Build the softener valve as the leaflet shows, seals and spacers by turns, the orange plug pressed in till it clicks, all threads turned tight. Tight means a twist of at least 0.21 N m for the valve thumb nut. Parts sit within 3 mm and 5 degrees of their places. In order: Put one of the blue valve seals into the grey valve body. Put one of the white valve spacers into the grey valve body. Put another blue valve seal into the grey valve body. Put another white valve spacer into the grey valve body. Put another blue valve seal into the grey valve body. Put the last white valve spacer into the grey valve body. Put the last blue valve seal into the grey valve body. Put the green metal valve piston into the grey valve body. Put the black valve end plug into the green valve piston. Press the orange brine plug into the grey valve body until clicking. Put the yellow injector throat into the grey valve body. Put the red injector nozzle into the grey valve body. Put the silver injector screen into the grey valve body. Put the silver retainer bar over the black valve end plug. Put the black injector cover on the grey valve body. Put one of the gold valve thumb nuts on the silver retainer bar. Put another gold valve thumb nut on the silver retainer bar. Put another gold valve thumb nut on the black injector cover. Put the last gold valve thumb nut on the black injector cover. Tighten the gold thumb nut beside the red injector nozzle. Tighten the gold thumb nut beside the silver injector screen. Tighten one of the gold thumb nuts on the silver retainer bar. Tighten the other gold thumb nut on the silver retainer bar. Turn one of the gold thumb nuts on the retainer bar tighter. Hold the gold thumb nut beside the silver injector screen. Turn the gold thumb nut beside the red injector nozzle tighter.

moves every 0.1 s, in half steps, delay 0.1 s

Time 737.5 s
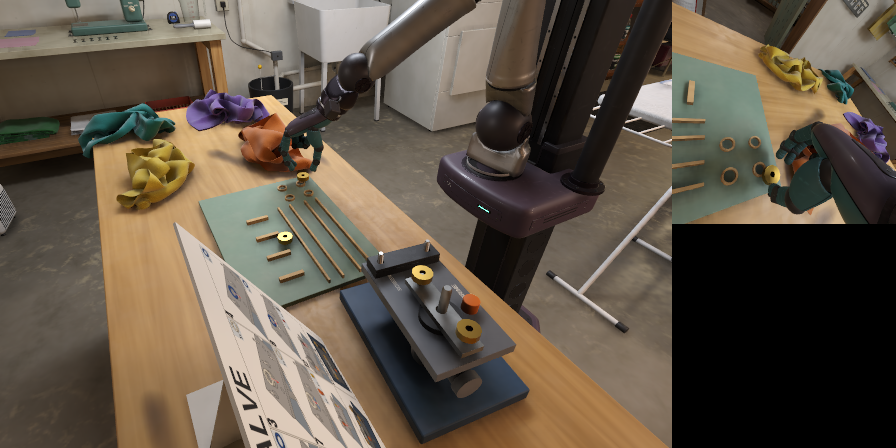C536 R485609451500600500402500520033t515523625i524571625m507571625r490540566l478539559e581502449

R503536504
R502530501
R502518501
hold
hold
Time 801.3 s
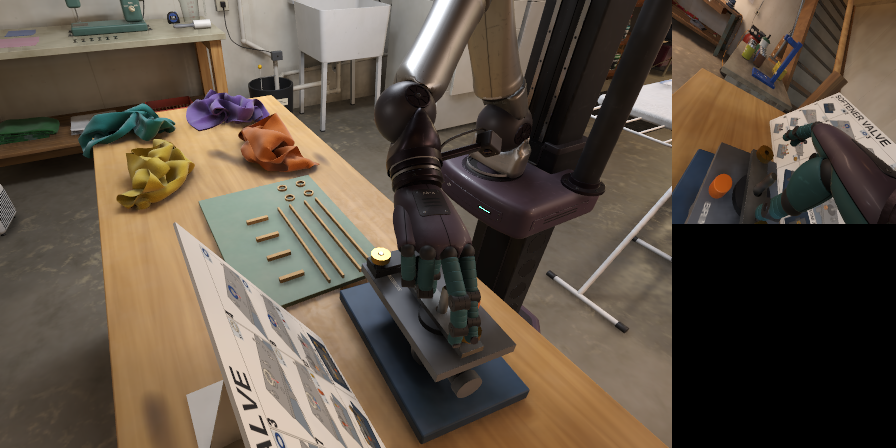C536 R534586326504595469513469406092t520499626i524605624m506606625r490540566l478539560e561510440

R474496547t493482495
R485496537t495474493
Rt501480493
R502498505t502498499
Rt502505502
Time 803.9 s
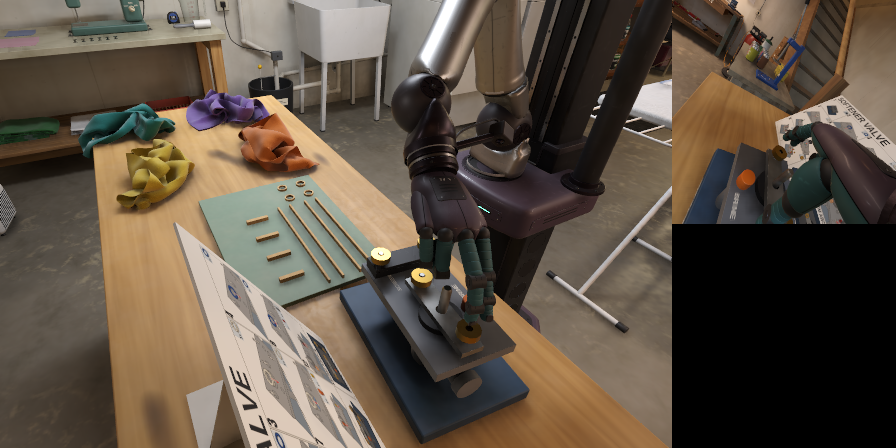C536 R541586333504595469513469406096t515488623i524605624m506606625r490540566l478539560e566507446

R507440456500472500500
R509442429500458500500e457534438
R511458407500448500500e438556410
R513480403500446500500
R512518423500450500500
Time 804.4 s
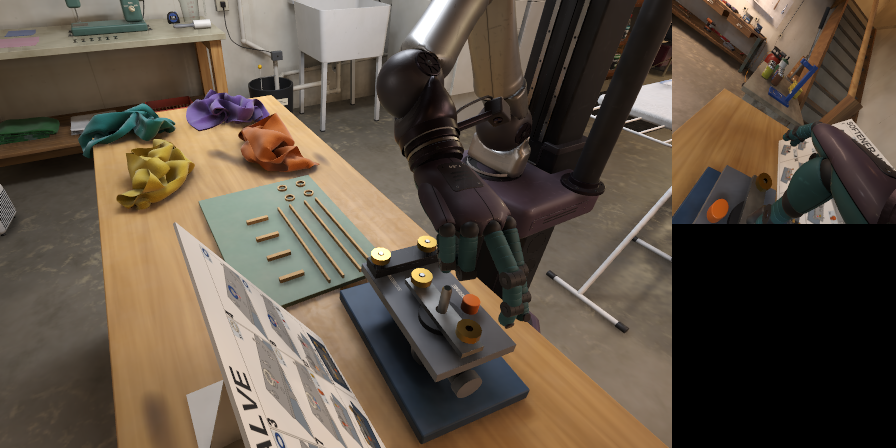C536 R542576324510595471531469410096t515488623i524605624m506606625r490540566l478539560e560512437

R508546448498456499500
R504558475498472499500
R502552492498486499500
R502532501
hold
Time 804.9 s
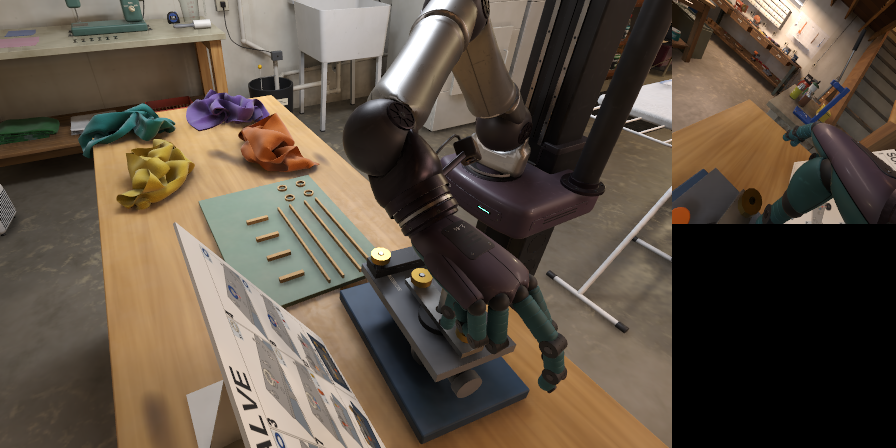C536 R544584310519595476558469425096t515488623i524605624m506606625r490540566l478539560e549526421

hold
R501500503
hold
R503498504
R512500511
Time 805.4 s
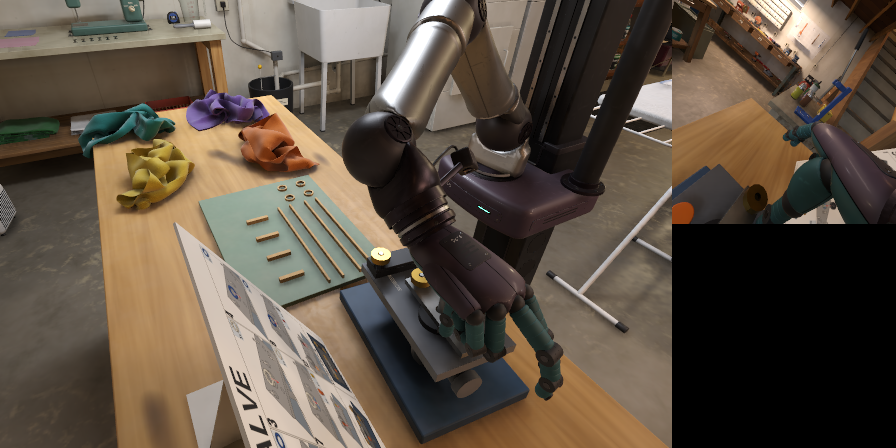C536 R544586310519595476559469425096t515488623i524605624m506606625r490540566l478539560e548527421

R525500517
R537500515
R547498508
R554498496
R552498486t505507503
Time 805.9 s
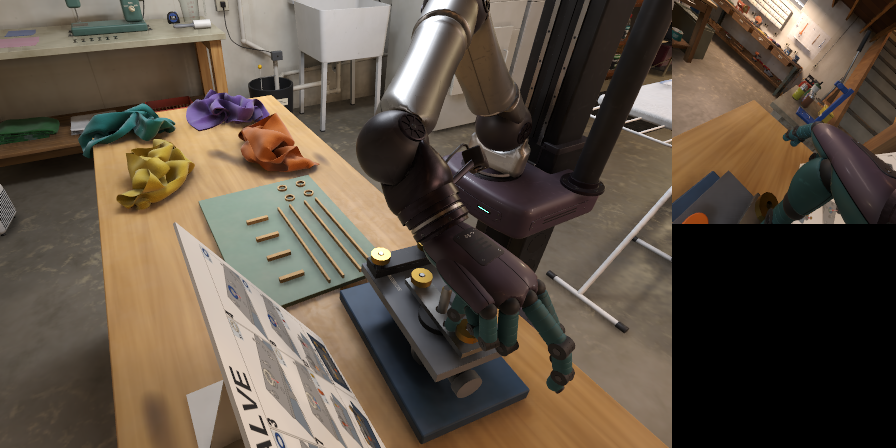C536 R549586312519595476559469425096t511482620i524605624m506606625r490540566l478539560e550524423

R537498476t505512505
R514500473t500515505
R487500478t498510503
R468498488t498501500
R456496498t498496499
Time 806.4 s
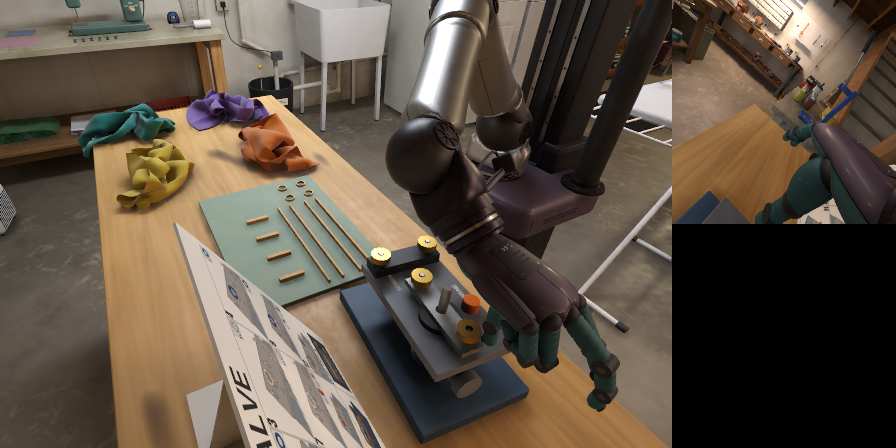C536 R555587307519595476559469425096t517492624i524605624m506606625r490540566l478539560e552524420

R451498509t497493498
R452498520t494489497
R460500529t493483495
R485500535t497477493
R513500531t503482494
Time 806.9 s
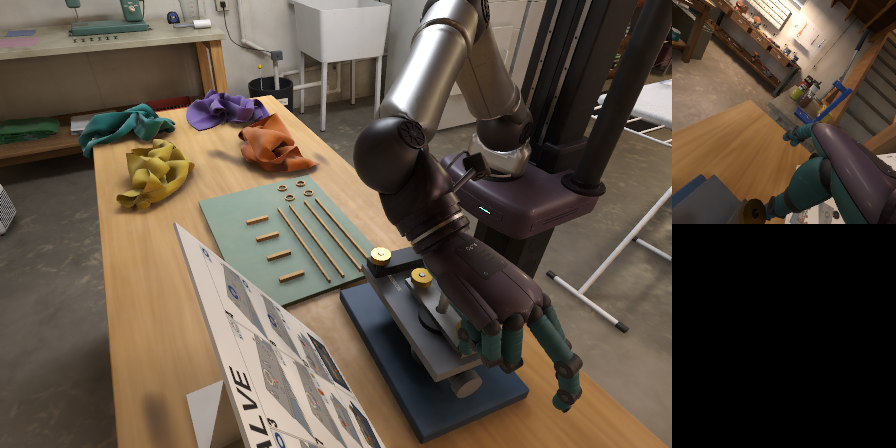C536 R546586308519595475558469425095t511496625i524605624m506606625r490540566l478539560e548527420

R534496517t502497499
R546498507t502505502
R549498496t502507503
R547498486t502509504
R535498475t503513505
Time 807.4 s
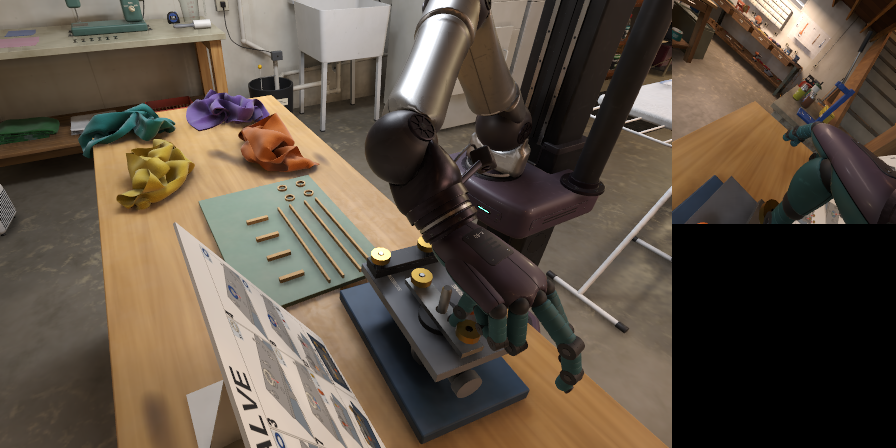C536 R551586312519595476558469425096t513478619i524605624m506606625r490540566l478539560e550523424

R514498473t499515505
R486500479t497511503
R468498488t498502501
R455498500t499497499
R451498509t498492498
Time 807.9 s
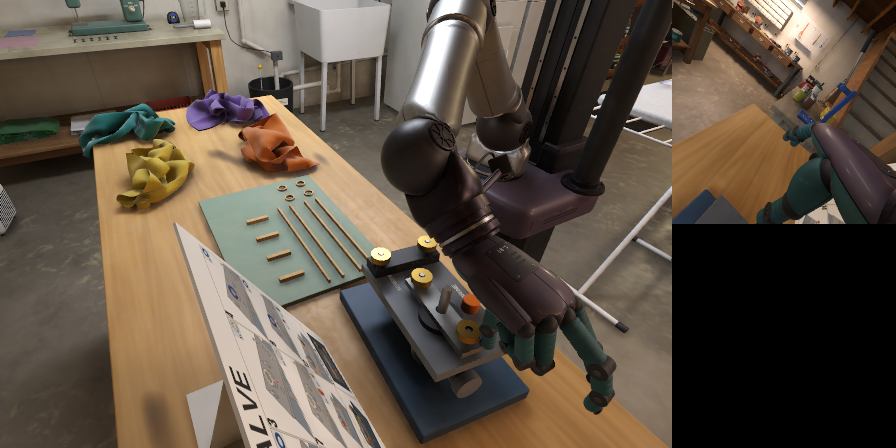C536 R554586307519595476559469425096t517494624i524605624m506606625r490540566l478539560e551525420

R453498521t496488497
R462500530t495482495e495496511
R485500535t499477493
R512498529t503483494
R534498517t502497499
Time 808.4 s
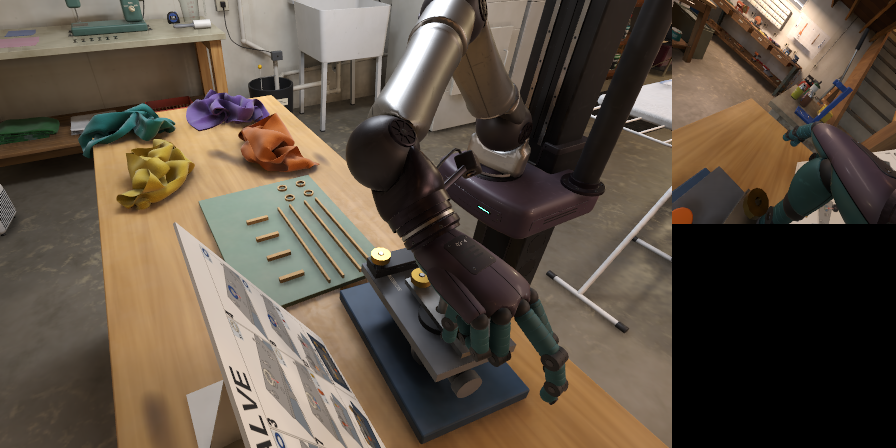C536 R545587310519595476558469425096t513486622i524605624m506606625r490540566l478539560e548526421

R546498507t502505502
R549498496t501507503
R546498485t502508503
R535498475t501511504
R514500473t497511504
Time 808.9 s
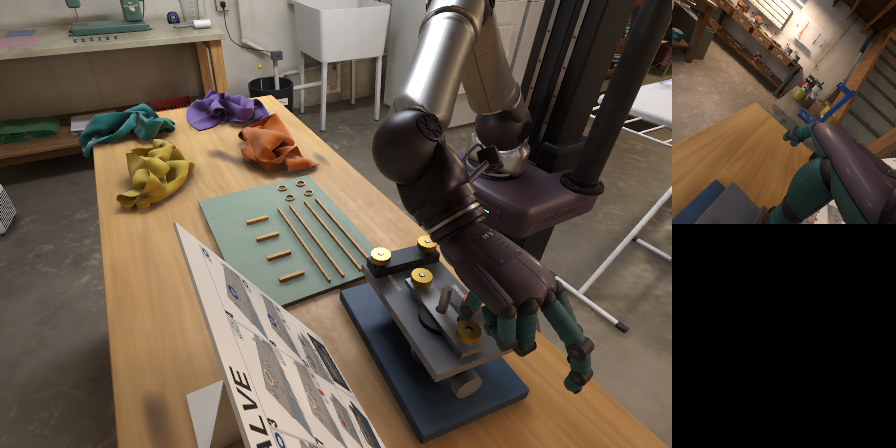C536 R553586311519595476558469425096t518481620i524605624m506606625r490540566l478539560e552523423

R486500479t496508502
R468498488t498501500
R455496500t499497499
R451498509t498493498
R452498520t496488497
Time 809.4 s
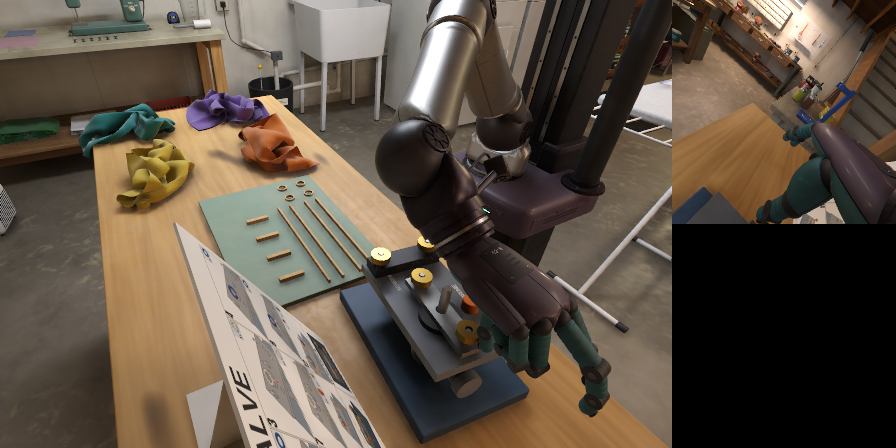C536 R552586306520595476559469425093t519497625i524605624m506606625r490540566l478539560e551526419

R462498530t495482495
R486500536t499478494
R514498530t502485494
R535498515t502498500
R546498507t502505502
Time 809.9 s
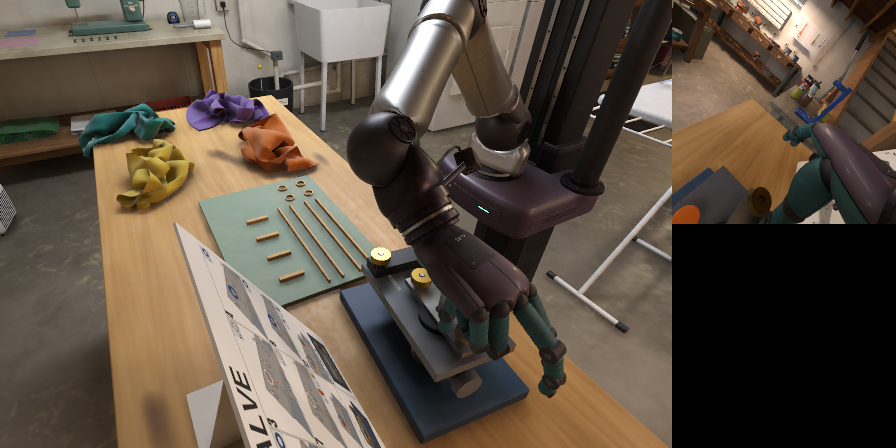C536 R546586311519595476558469425096t513482621i524605624m506606625r490540566l478539560e549525422

R549498496
R547498486t502509503
R535498475t501511504
R514498473t497511504
R486500479t497507502
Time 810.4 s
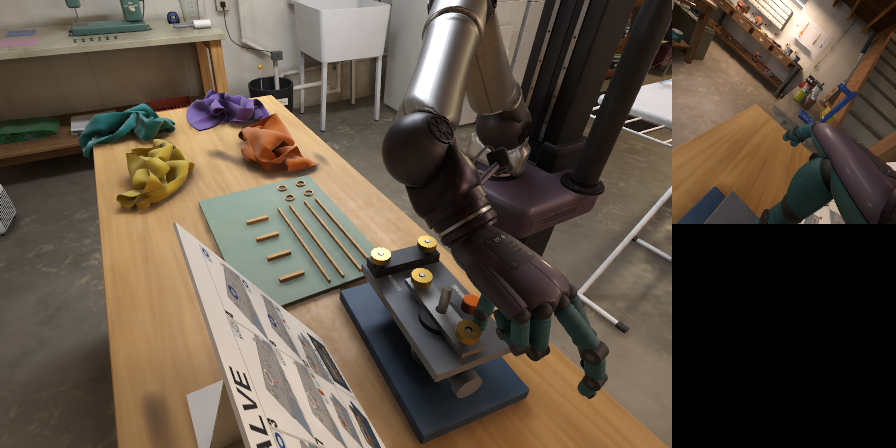C536 R554586311519595476558469425096t519483621i524605624m506606625r490540566l478539560e552523422

R468498488t499501500
R455498500t499497499
R450498510
R451498522t496490497
R454498528t494483495
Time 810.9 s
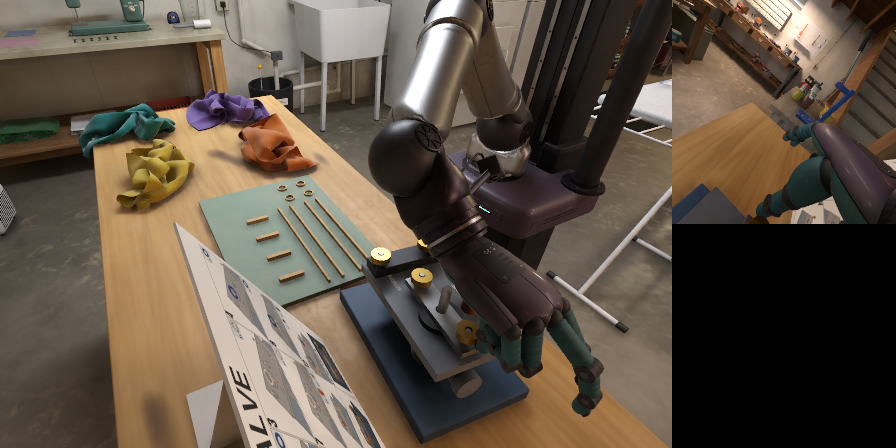C536 R550586306520595476559469425089t519501627i524605624m506606625r490540566l478539560e549527419

R468498527t498476493
R489496517t502481494
Rt502498499
Rt502505502
hold
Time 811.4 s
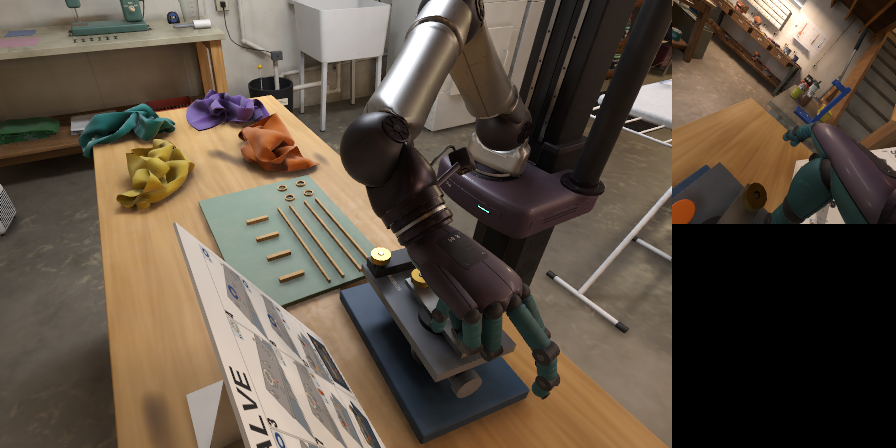C536 R544586310519595475558469425096t513481620i524605624m506606625r490540566l478539560e547527421

hold
hold
hold
R503498504
R513500509
R526500515
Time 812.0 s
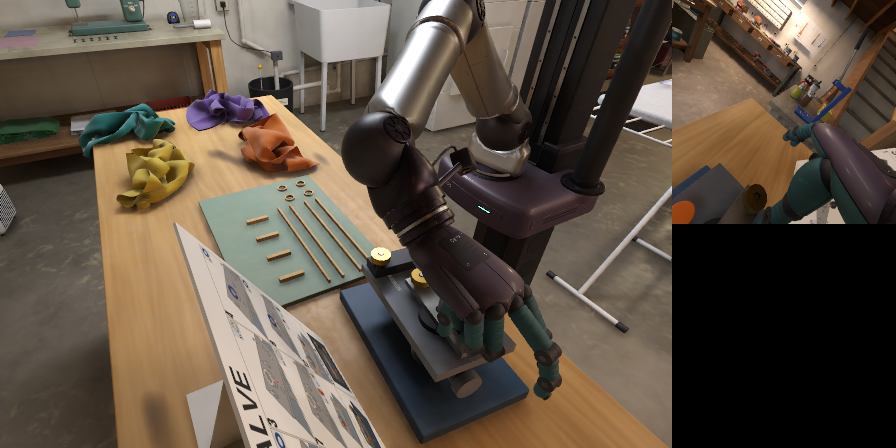C536 R544586310519595476559469425096t515487623i524605624m506606625r490540566l478539560e548527421

R539500515
R547498508
R554498496t502503501
R552498486t504507503
R537496476t504511504
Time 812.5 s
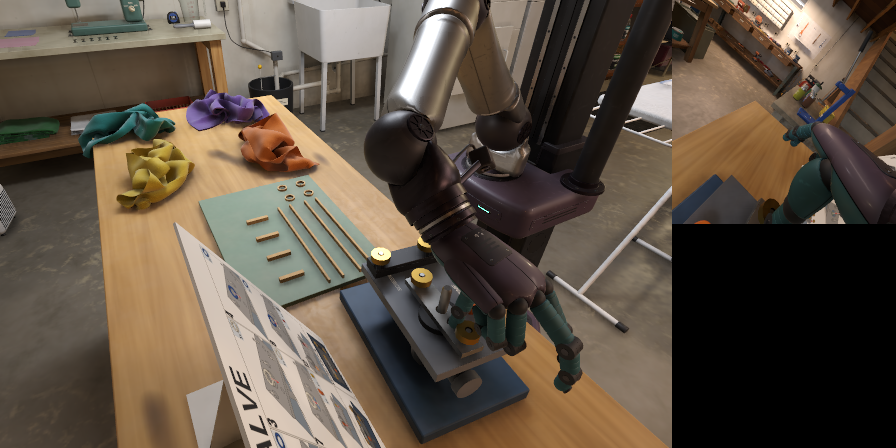C536 R551587312519595476559470425096t513479619i524605624m506606625r490540566l478539560e550523424

R514498471t499513505
R487500478t498509503
R468498488t498501500
R455496500t499497499
R451496509t498494498e489512495
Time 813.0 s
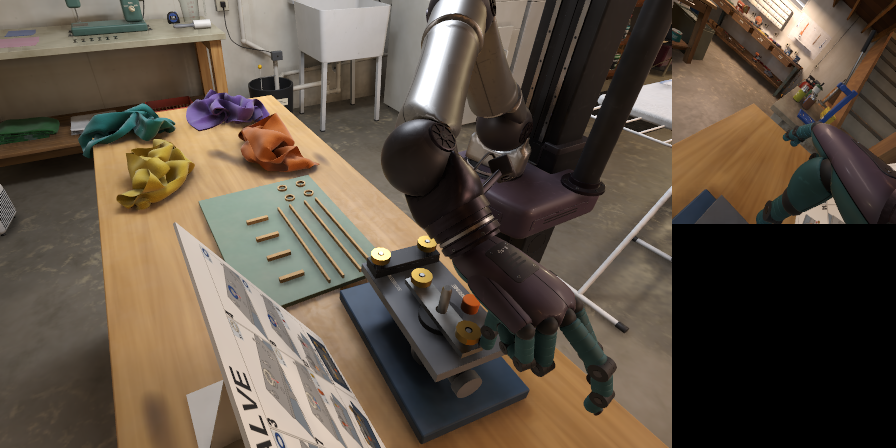C536 R554587307519595476559469425096t516492624i524605624m506606625r490540566l478539560e551525420

R453498521t496489497
R462498530t494483495
R483498534t496477493
R511500530t503479493
R536498518t502495498
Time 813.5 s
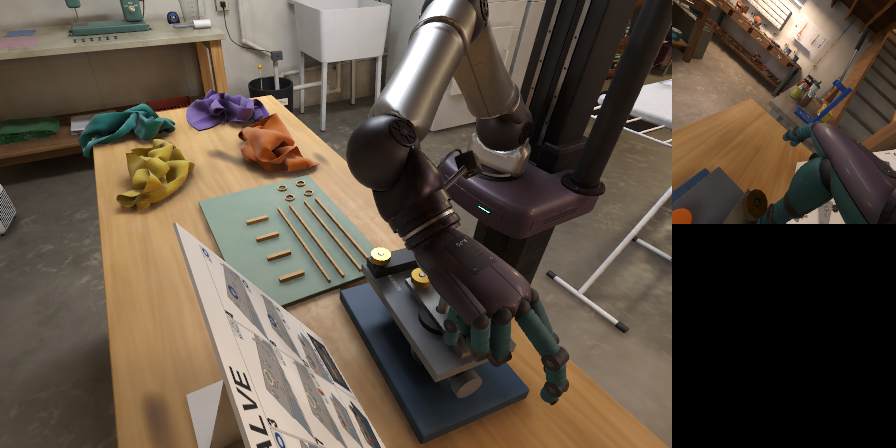C536 R545587310519595476558469425096t512488623i524605624m506606625r490540566l478539560e548526421

R546498507t502503502
R549498496t502507503
R545498487t502509504
R533498479t502513505
R514500473t499515506
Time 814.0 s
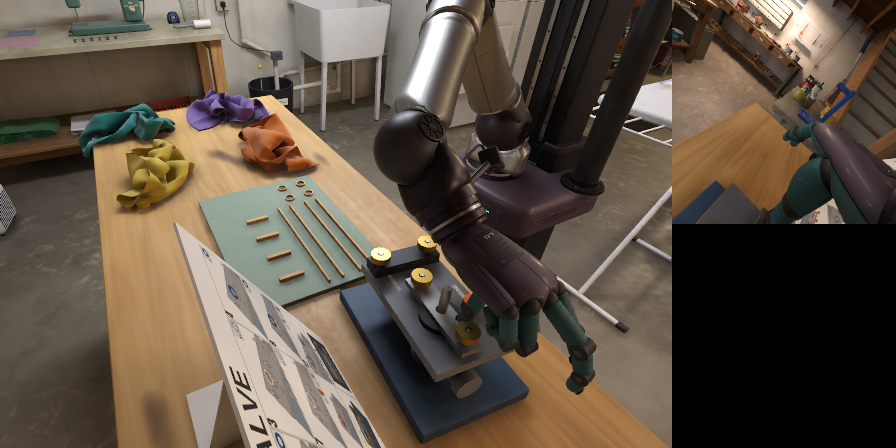C536 R553586311519595476558469425096t517478619i524605624m506606625r490540566l478539560e552522423

R487500478t497510503
R466498487t499502500
R455496500t499497499
R453498510t499493498
R456498520t496489497
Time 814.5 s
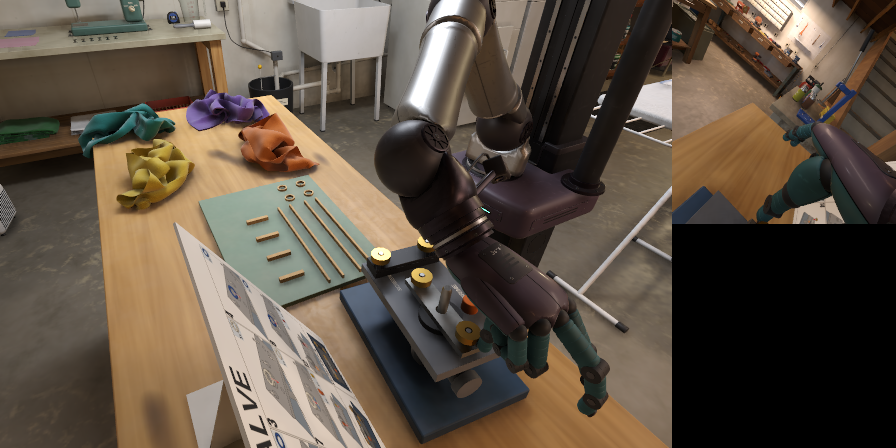C536 R553587307519595476559469425095t517495625i524605624m506606625r490540566l478539560e550526419

R463500528t493483495
R481500533t494475493
R508500533t501474492
R535496520t503487495
R548498507t502502501
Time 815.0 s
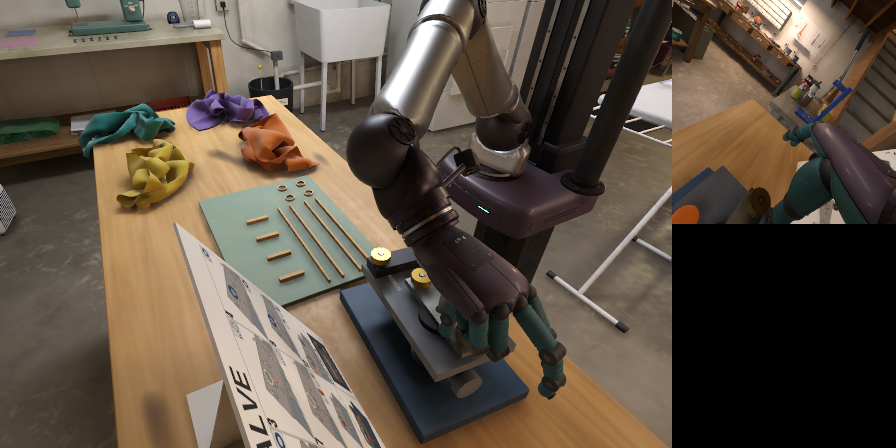C536 R546587311519595475558469425096t512483621i524605624m506606625r490540566l478539560e548525422

R549498496t502508503
R545498487t501510504
R531498478t502513505
R514498473t498513505
R486498479t497510503
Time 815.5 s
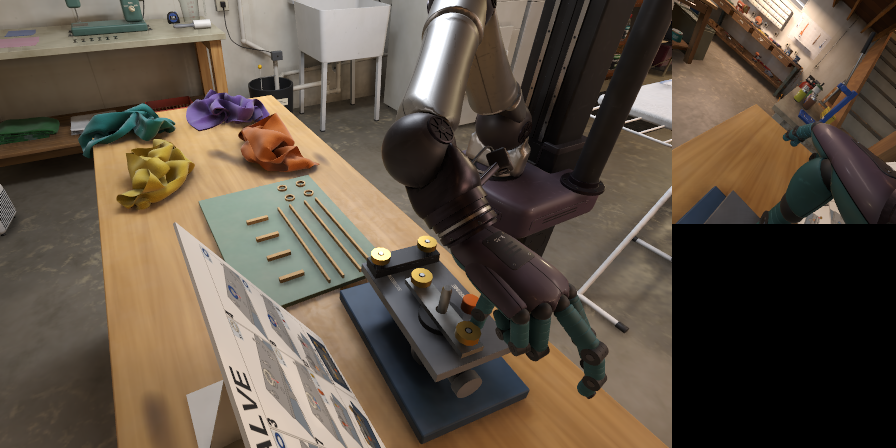C536 R555586310519595476558469425096t518484622i524605624m506606625r490540566l478539560e552523422

R468496488t498504501
R455498500t499498499
R451498509t499494498
R452498520t497490497
R454496528t495484495
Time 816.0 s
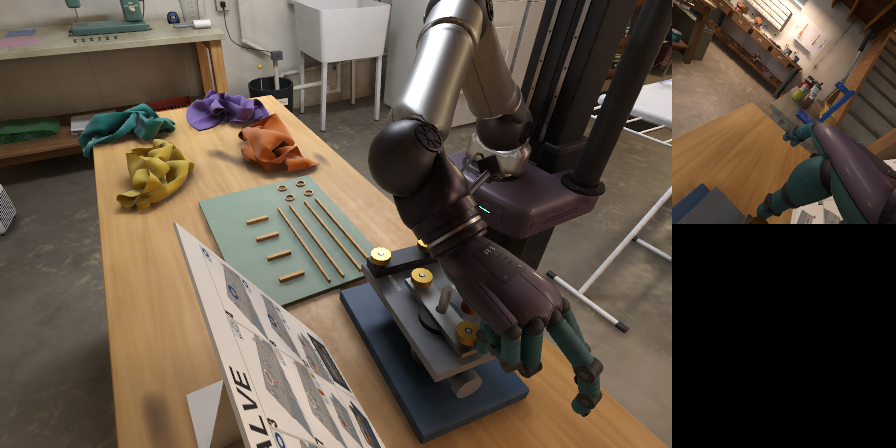C536 R550586307520595476559469425090t519501627i524605624m506606625r490540566l478539560e549527419

R468496527t496477493
Rt502479494
Rt501496499
Rt502504502
hold
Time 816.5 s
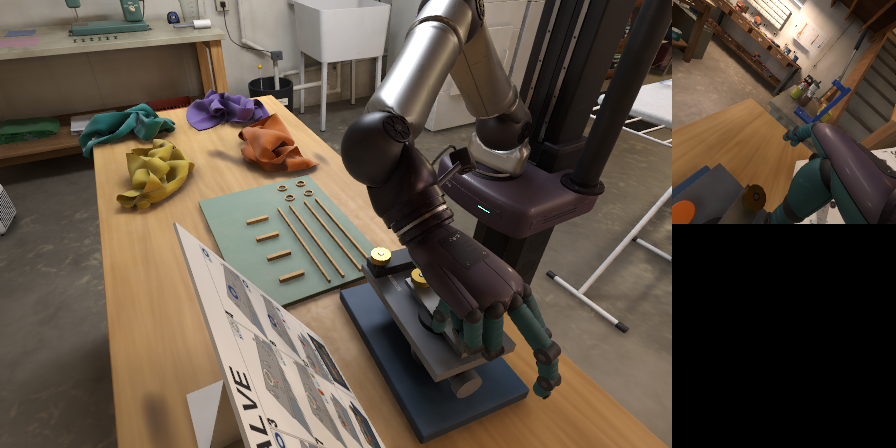C536 R544586310519595475558469425096t513481620i524605624m506606625r490540566l478539560e547527421

R502498505
R512500511t500502501
R525500517
R540500514
R548498507
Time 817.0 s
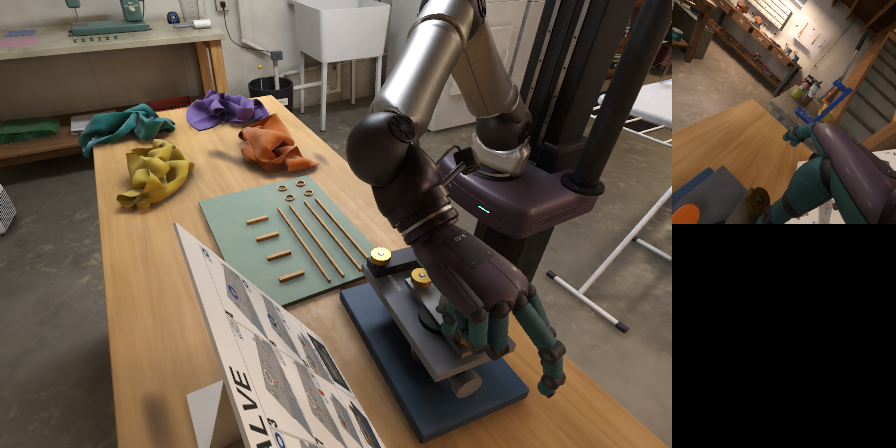C536 R546586311519595476558469425096t515487623i524605624m506606625r490540566l478539560e548525422

R554498496t503503501
R552498486t505507503
R537498476t505513505
R514500473t501516506
R486500479t499510503
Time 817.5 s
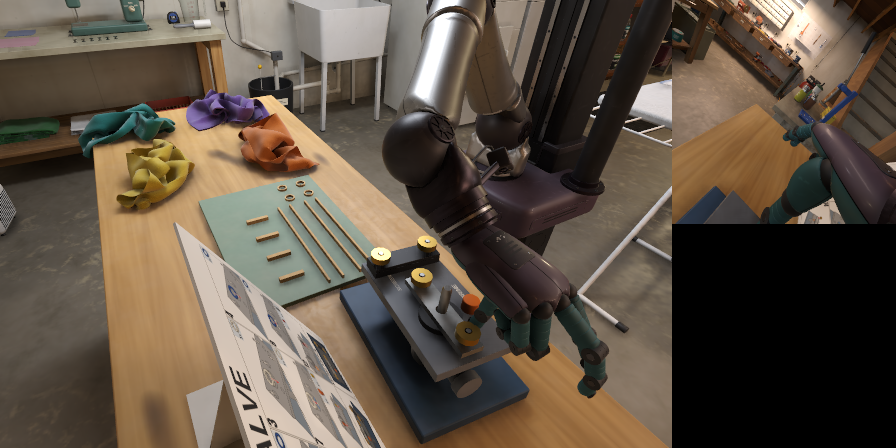C536 R555586310519595476559469425096t518484621i524605624m506606625r490540566l478539560e552523422

R468496488t499501501
R457496501t498496499e490516488
R451498509t497493498
R454500519t495489496
R461500527t493483495
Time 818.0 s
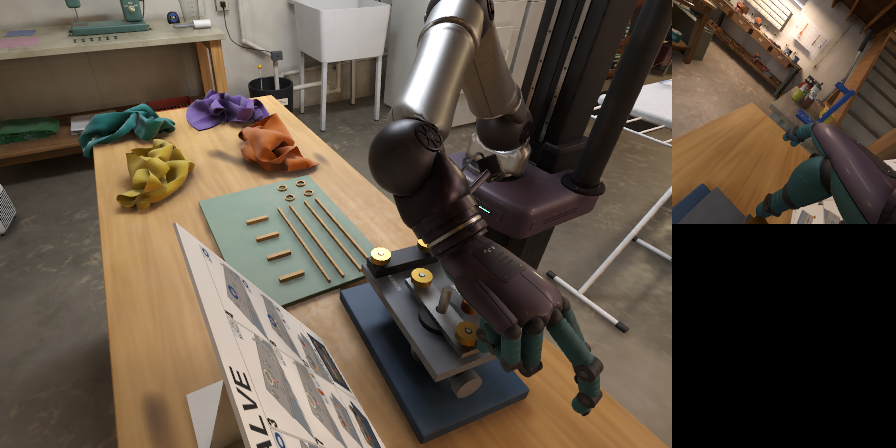C536 R550586307520595476559469425090t520501627i524605624m506606625r490540566l478539560e550526419

R481500533t493475493
R510500532t500475493
R536496518t502492497
R548498507t503503501
R549498496t503506502
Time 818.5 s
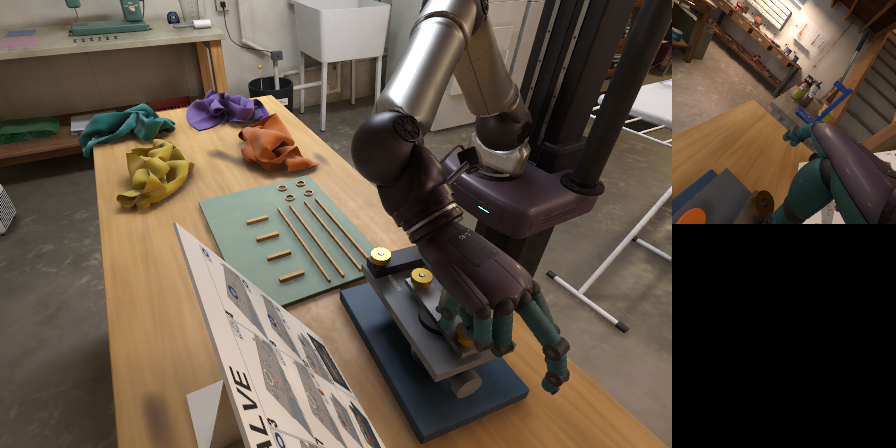C536 R548586312519595475558469425096t512481620i524605624m506606625r490540566l478539560e549524423

R547498488t503508503
R535498475t501510504
R512500472t497509503
R486500479t498506502
R467496490t499501500
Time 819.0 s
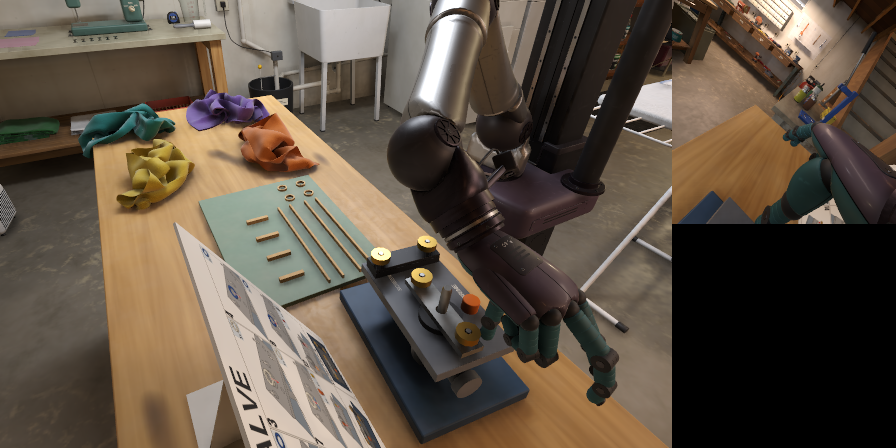C536 R556587308519595476559469425096t516489623i524605624m506606625r490540566l478539560e552523421

R457496501t499497499
R451498509
R450498519t495489497
R452496527t494483495
R466496527t493476493
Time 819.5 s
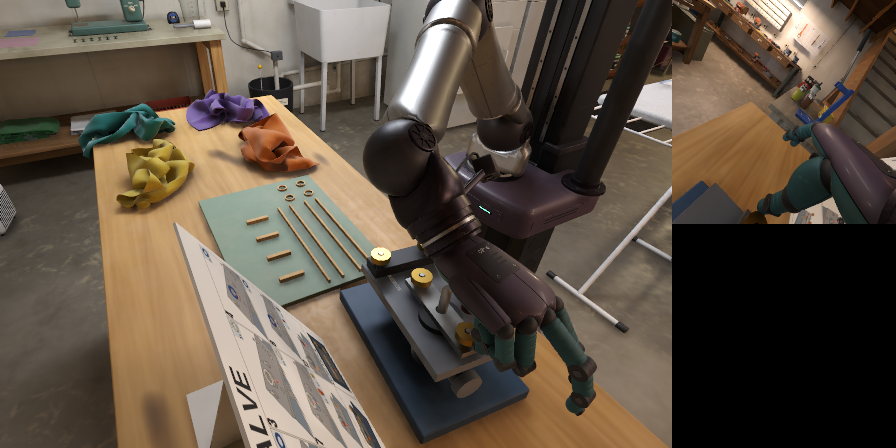C536 R549586307520595475558468425086t519505627i524605624m506606625r490540566l478539560e549527419

Rt493468491
Rt494461488
Rt494456486
Rt501464485
R504498502t503501501
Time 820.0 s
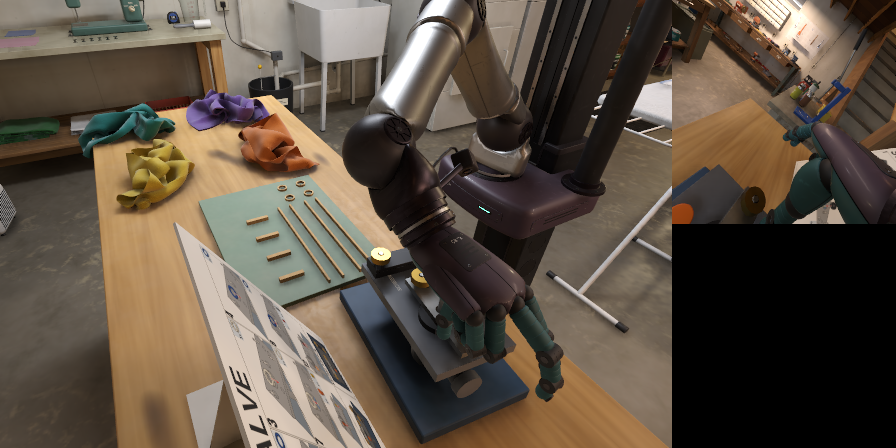C536 R544586310519595475558468425096t511488622i524605624m506606625r490540566l478539560e547527422

Rt504515507
R504498502t503517509
R504498500
R507498499t501505502
hold
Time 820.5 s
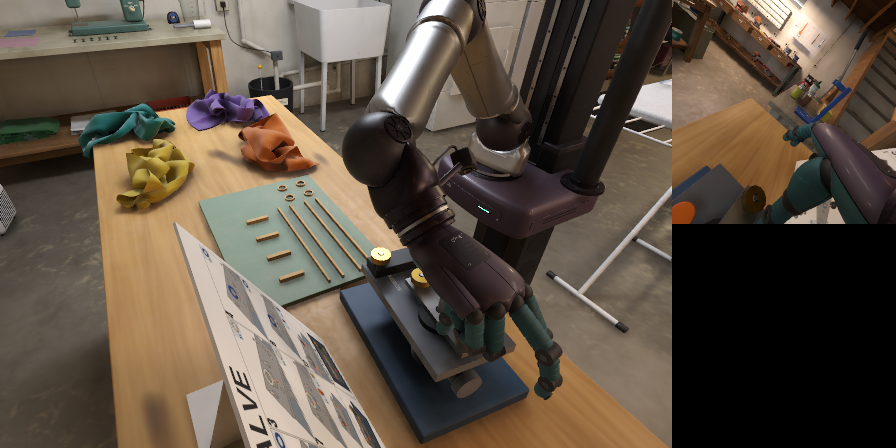C536 R544586310519595476559469425096t515486622i524605624m506606625r490540566l478539560e548527421

hold
hold
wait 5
R501478503
R501462503
R503464504
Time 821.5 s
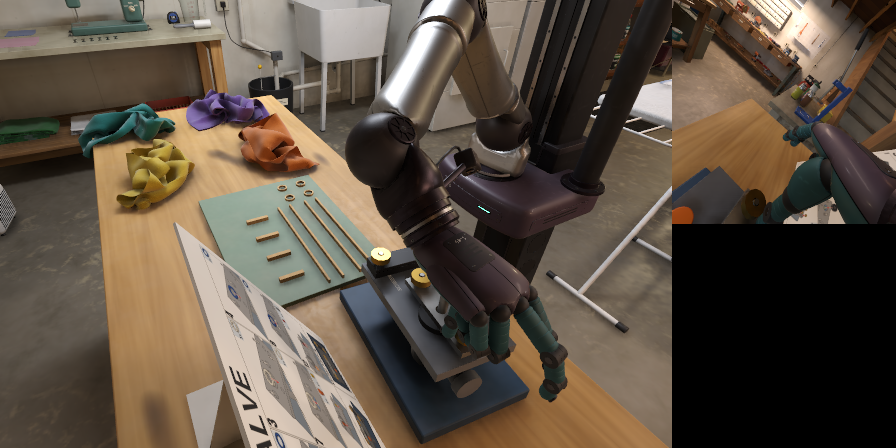C536 R545586310519595476559469425096t515488623i524605624m506606625r490540566l478539560e548526421

hold
R501494503
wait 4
R498498504
R496496504
R495496506
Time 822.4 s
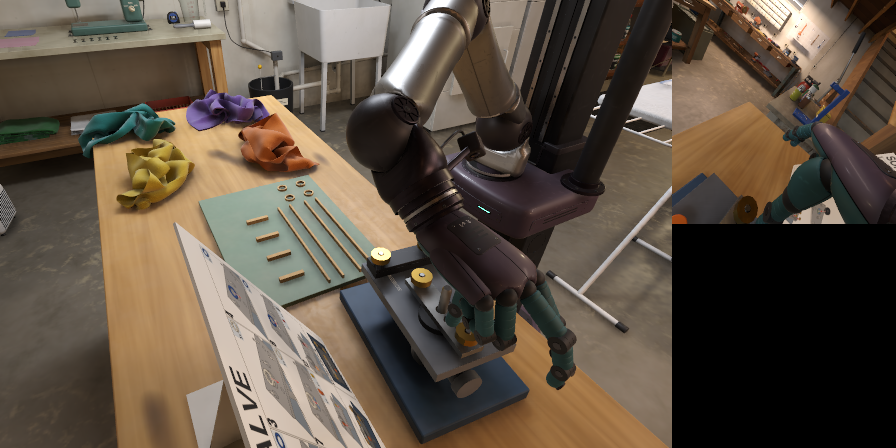C536 R545581310519595476559469425096t515488623i524605624m506606625r490540566l478539560e549525421

hold
hold
hold
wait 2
R501496507504506502500t500515501i499485501m500488500
R499496511505514503500m500487500
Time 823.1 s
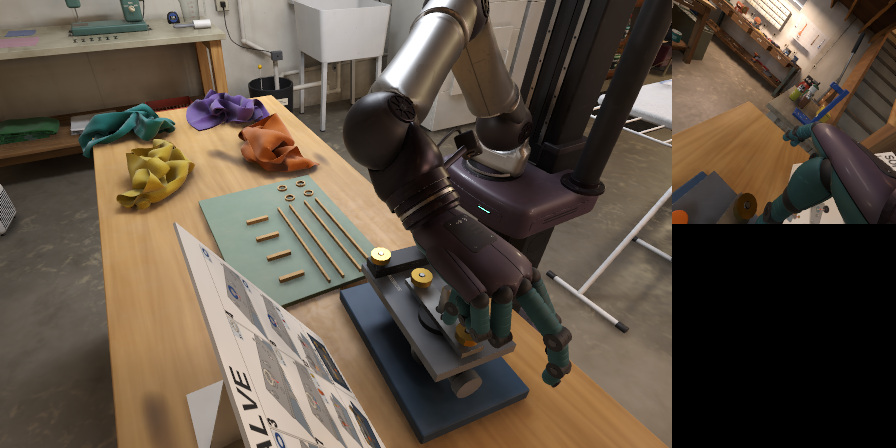C536 R544581310519595476558469425096t515488623i524605624m506606625r490540566l478539560e549525421

R500494513507518504500i500487500m500488500
R499494515507520504500t500507501i500489500m500488500
R499494515507520504500t500503499i500488500m500488500
R498496517509520505500t499502498i500488500m500488500
R500498518510520503500t499507499i500488500m500488500
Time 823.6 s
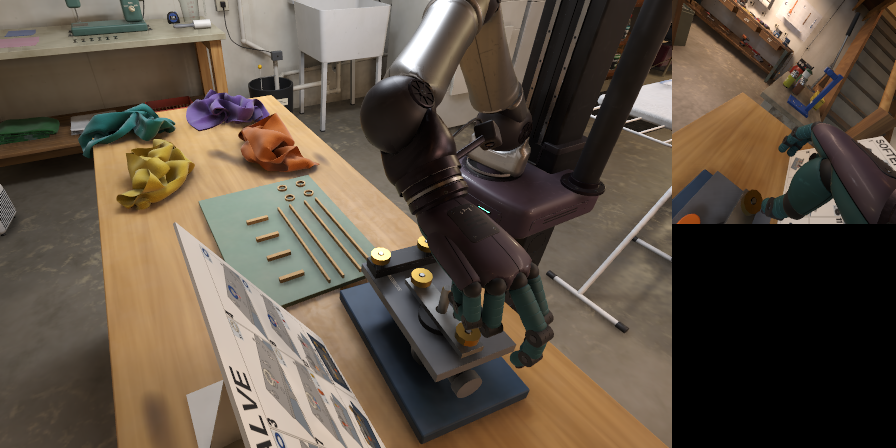C536 R544580313514597479548475416062t516505625i523581625m506584625r490540566l478539560e554520425

R498498517510522503500t500509499i500495500m500488500
R499500520509524505500t500511500i500495500m500495500
R497500519511524505500t500511500m500496500
R500500518511524505500t500502500i500497500
R499504515512522504500t500505499i500495499m500495499r500500498l501500498
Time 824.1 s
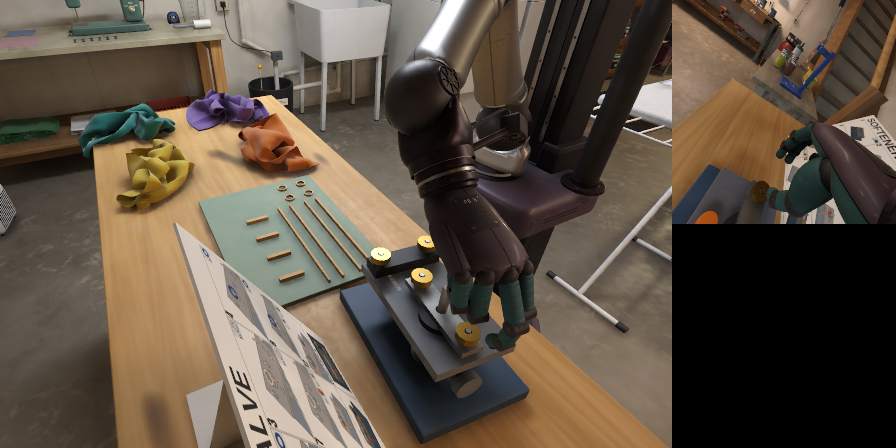C536 R543581317508599485533483407037t515519624i523571625m506572625r490540566l478539560e560515428

R499506515509522505500t500501500i500499500m500499500r500500501l501500500
R500506513509522505500t500506500i500498500m500499500r500500499l500500499
R500508513509522505500t500503500i500502500m500502500r500500501l500500501
R500508509509520505500t500503500i500500499m500499500
R501510507507516504500t500500501i500502500m500501500
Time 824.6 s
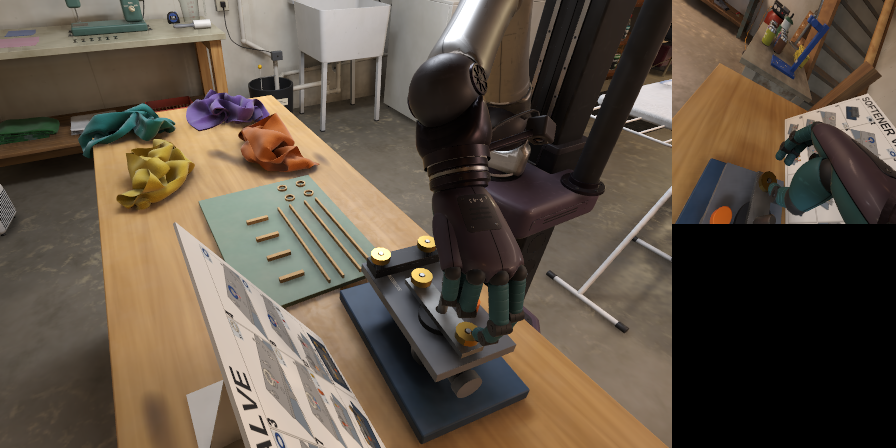C536 R542583319503600492517491402031t515523624i523569625m506570625r490540565l479539559e567512429

R500512504505512503500t500500501
R500512504505510503500
R500510504504510502500t500500499
R503506504502508501500
R501502503502504501500
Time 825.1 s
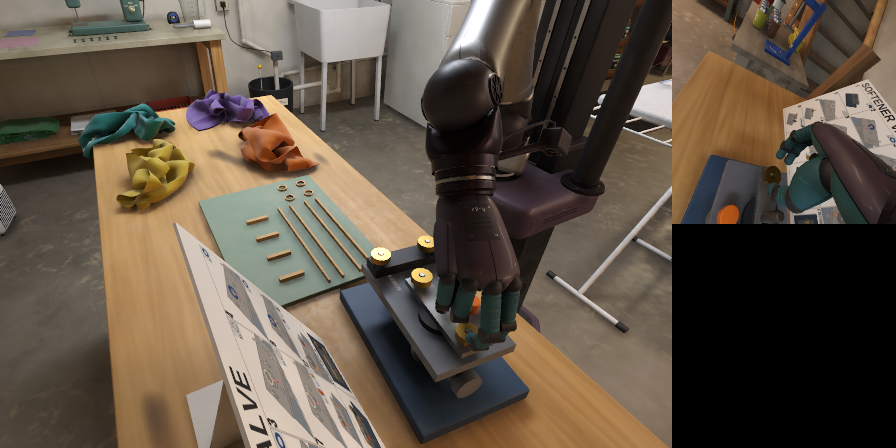C536 R542585320500600496508496400032t515524625i524570625m506570625r490540566l479539560e570511427

hold
R501498503
hold
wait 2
R501510503
R500520504
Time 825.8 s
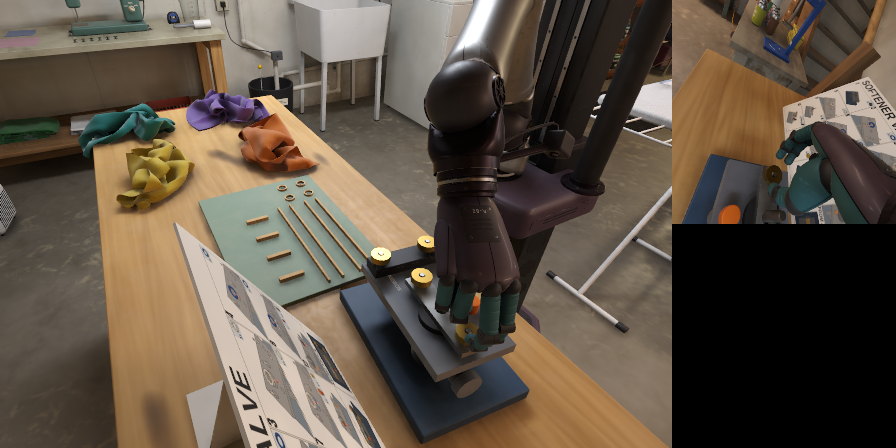C536 R542586320500600497506497400032t515523624i524570625m506570625r490540566l479539560e571511427

R500524504
R499520502
R499512502
hold
hold
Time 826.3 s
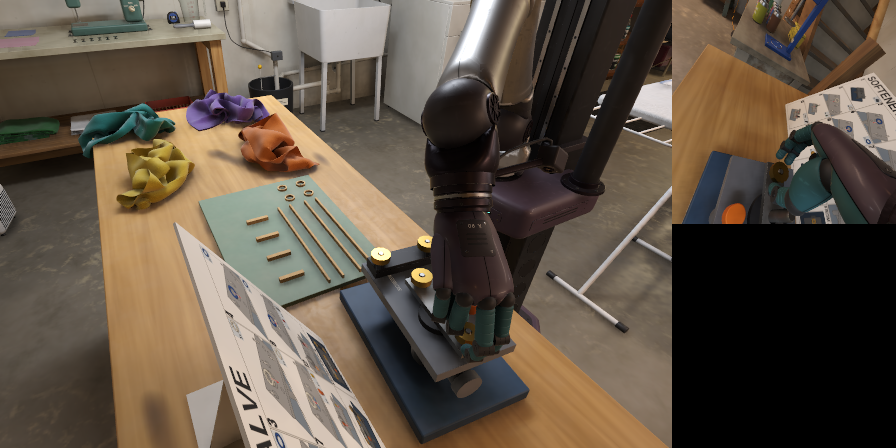C536 R542590320500600497506497400032t515523624i524570625m506570625r490540566l479539560e570511426

hold
Rt500504500i500496500m500496500
hold
Ri500496500m500496500
Rt500503500i500496500m500496500
Rt500498500i500496500m500496500
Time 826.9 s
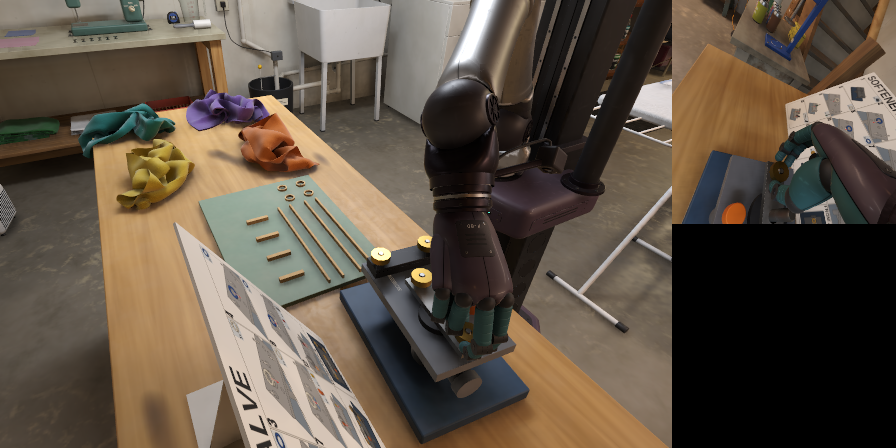C536 R542590320500600497506497400024t515526624i524566625m506566625r490540566l479539560e570511426

Ri500501500m500498500
Rt501513497i499495498m500495498r500500499l500500499
Rt502527492i498488496m499489495r500500497l500500497
Rt504535486i498483494m499484492l501500497
Ri498483494r500500497
Rt504533486i498482494m500483492r500500497l501501498
Rt503533486l500500498
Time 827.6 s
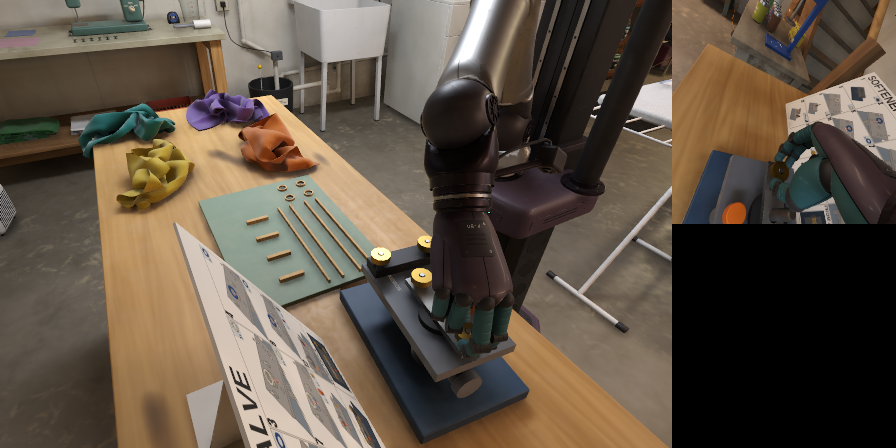C536 R542591320500600497506497400019t516529624i524564625m506564625r490540563l479539557e570511426

R501498503500502500500r500500497l500500498
R501498503500516500500t501527490i497488496m499486495r500500497l500500498
R501498503500530500500t501523491i497489496m499488495l500501498
R501498503500540500500t501523492r500501498l500501498
R501498503500544500500r500501498l500501498
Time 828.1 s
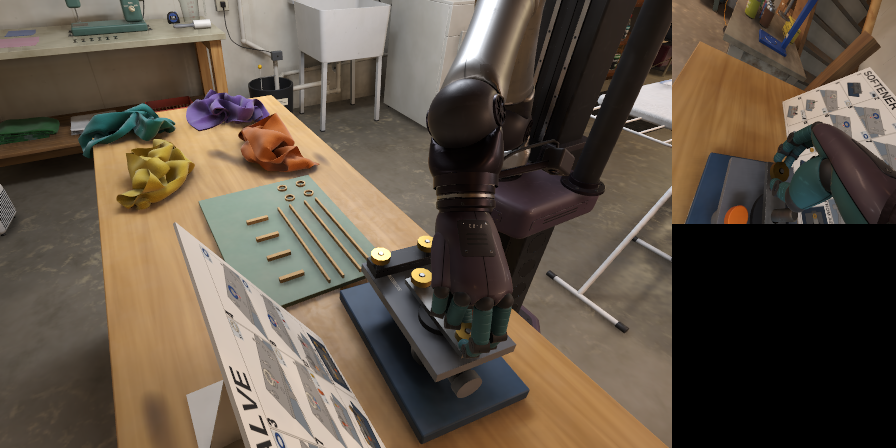C536 R542590320500600497501497400019t515529624i525563625m507564625r490540559l479540554e572511426

R501498503499546502500
R499498502499546502500t506524491r500501499l500501499
R499498502499544502500t508528490i497488496m499485494l500501499
R499498502500544500500t510531487i497486495m499483492r499502499
R498498504500546500500t511533486i497485495m499482492
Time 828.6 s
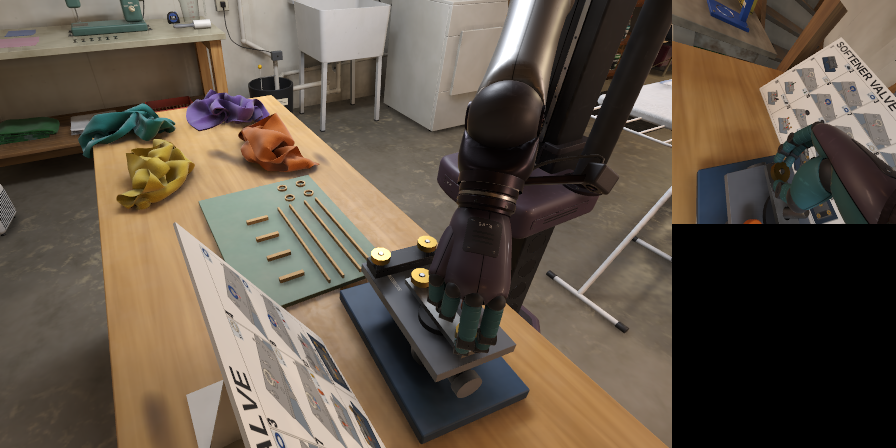C536 R542591320499600497465497406018t510529623i524561624m507564625r490541557l478542551e584509424

R498498504500546500500t512533486
R498498504499536502500t514533486e552508477
R498498504499526502500i496486494m497481491
R498498504500520500500t516533485
R501498503500494500500
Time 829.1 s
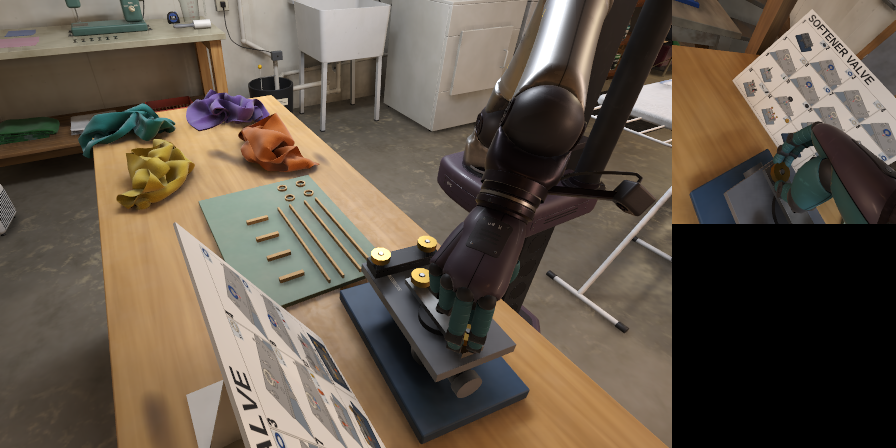C536 R542591320498600497441496420017t508530623i525560625m508564625r490543556l478542551e595510420

hold
R498498504t517534485
hold
hold
Rt510520494i497491497m500490496
